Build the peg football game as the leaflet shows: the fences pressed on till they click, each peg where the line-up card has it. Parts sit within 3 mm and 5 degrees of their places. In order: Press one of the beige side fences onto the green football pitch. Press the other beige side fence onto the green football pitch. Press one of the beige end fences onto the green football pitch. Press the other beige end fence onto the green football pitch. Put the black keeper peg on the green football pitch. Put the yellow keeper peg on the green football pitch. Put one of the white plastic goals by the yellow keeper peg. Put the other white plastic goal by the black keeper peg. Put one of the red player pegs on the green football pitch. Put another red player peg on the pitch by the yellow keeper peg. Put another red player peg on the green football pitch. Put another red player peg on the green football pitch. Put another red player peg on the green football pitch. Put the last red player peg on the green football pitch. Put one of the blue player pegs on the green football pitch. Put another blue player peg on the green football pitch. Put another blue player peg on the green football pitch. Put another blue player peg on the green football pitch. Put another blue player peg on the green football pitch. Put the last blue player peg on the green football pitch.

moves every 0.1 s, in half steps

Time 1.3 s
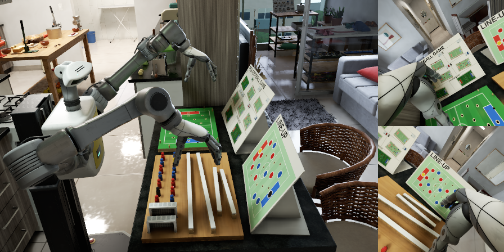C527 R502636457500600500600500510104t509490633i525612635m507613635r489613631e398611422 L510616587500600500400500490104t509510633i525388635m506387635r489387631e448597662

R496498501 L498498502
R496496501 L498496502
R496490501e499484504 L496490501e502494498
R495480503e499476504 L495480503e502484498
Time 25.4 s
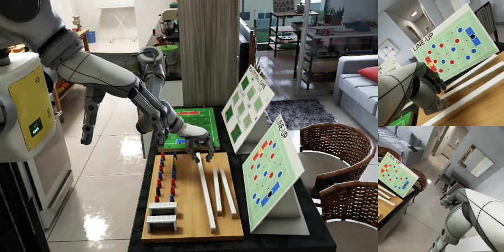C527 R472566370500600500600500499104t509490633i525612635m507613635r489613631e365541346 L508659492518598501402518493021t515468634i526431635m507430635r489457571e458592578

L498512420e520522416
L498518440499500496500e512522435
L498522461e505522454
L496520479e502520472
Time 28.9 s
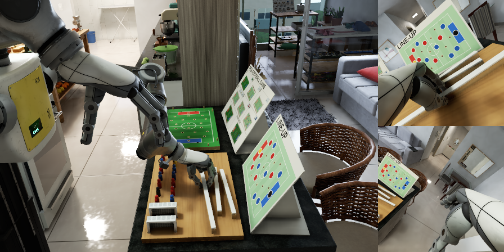C527 R472566370500600500600500499104t509490633i525612635m507613635r489613631e365541346 L509676479519598502402520492009t516464635i525439635m507439635r489457571e459605561

hold
hold
L497470504e504480499
L499440506e507460506
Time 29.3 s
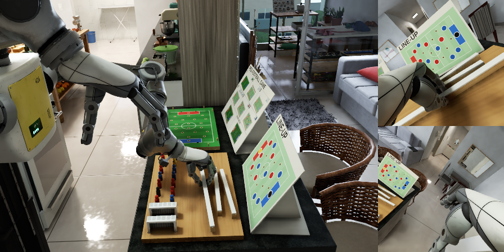C527 R472566370500600500600500499104t509490633i525612635m507613635r489613631e365541346 L509672479520598502402520492009t516464635i525439635m507439635r489457571e460604561

L501422523e505450524
L503420544e501444545
L508436571500500502500e492450568
L511458592499502506500e483462582
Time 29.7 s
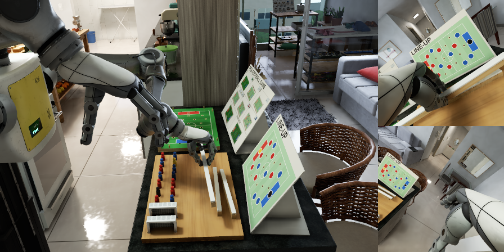C527 R472566370500600500600500499104t509490633i525612635m507613635r489613631e365541346 L510657490519598501402519492009t516464635i525439635m507439635r489457571e459592572

L515478605501502506500e476470587
L516488608501502504500e470478584
L515494605499502504500e464486582
L513498603499502506500e461484578
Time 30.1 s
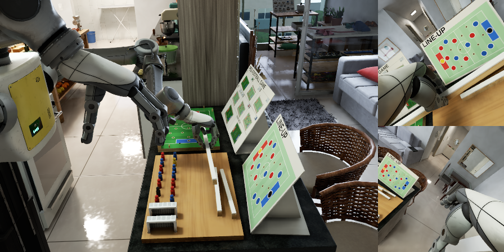C527 R472566370500600500600500499104t509490633i525612635m507613635r489613631e365541346 L514656514515599501401515494009t516464635i525439635m507439635r489457571e452587592

L513502603501502506500e458484573
L515500605499502504500e459484569
L514500607499500504500e456482562
L512500607499500506500e456484556
